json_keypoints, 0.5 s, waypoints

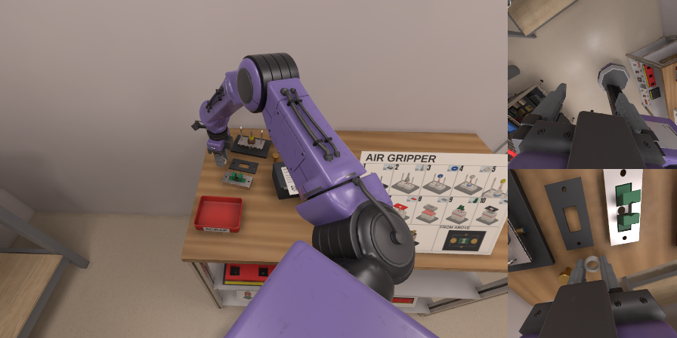R 567 -434 37, 0 0 -100, -42 91 0, 30. L 404 427 509, 0 0 -100, 0 -100 0, 94. Base. Head -50 49. Camera 100 -59 670, 41 -50 -76, -77 -64 0
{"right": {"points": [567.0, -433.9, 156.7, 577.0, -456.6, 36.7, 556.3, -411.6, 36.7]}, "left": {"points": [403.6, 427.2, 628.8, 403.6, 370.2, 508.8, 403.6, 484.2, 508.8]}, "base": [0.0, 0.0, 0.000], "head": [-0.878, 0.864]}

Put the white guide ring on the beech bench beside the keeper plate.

{"right": {"points": [565.4, -432.6, 144.7, 573.8, -451.0, 24.7, 556.9, -414.1, 24.7]}, "left": {"points": [402.9, 426.6, 629.5, 402.8, 369.6, 509.5, 402.9, 483.6, 509.5]}, "base": [0.3, 0.0, 0.001], "head": [-0.875, 0.864]}
